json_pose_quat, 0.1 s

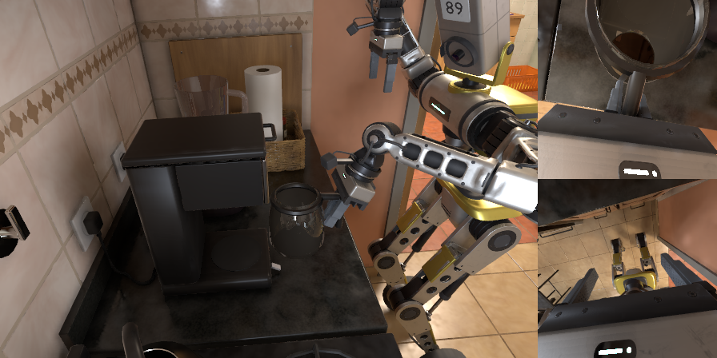R 280 -23 304, 0 0 -100, 0 -100 0, 110. L 479 306 113, 45 1 -89, 1 -100 0, 16. Camera 631 908 610, -3 -84 -54, -100 7 -4
{"right": {"position": [0.280, -0.023, 0.304], "rotation": [0.001, -1.000, 0.000, 0.000], "gripper": 0.110}, "left": {"position": [0.479, 0.306, 0.113], "rotation": [0.003, -0.972, -0.004, -0.233], "gripper": 0.016}}

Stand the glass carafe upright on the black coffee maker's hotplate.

{"left": {"position": [0.495, 0.306, 0.114], "rotation": [0.003, -0.972, -0.004, -0.236], "gripper": 0.000}}
